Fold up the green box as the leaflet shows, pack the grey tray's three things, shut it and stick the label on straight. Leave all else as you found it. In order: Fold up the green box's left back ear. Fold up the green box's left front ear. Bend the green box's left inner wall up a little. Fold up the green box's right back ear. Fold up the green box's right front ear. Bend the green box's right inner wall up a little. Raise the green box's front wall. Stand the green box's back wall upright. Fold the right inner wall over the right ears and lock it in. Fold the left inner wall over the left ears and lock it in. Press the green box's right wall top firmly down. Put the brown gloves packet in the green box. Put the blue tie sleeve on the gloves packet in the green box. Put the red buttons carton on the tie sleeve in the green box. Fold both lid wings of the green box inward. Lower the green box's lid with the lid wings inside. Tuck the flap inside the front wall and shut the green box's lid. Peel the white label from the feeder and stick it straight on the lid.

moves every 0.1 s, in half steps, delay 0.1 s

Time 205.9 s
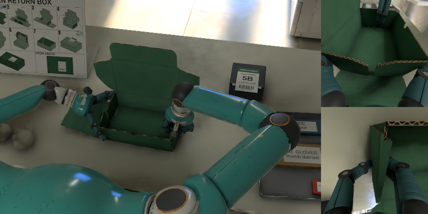C549 R498759450490597523403485520005t500488645i512510646m488511646e559687388 L446757465589542482480501402126t500598629i512399629m488402632e342720424

R493504505495498476500i500496499
R493504505494500478500
R494506503494500478500
R494506503494498478500m500500499e458492534
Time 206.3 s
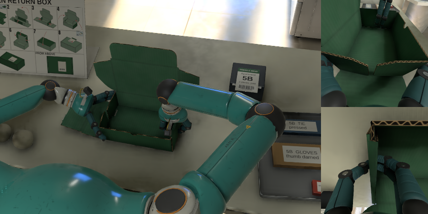C549 R497760450507598518402504521005t500488645i512510646m488510646e551686395 L446757465589542482480501402126t500598629i512399629m488402632e342720424

R493506505496498479500
R494506503498500487500
Ri500496499m500497499
hold
